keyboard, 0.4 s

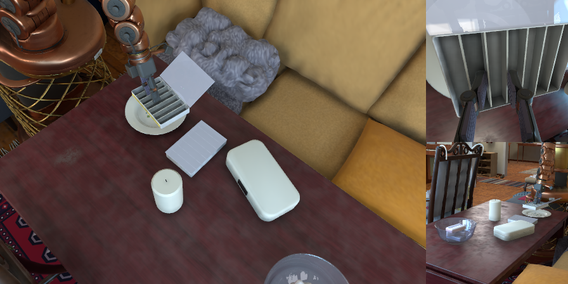R -144 777 647, 20 95 -24, 60 -31 -74, 27. Camera 873, 5 85 52, 100 -6 0

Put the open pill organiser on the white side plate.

> a16 f31 w15 x27
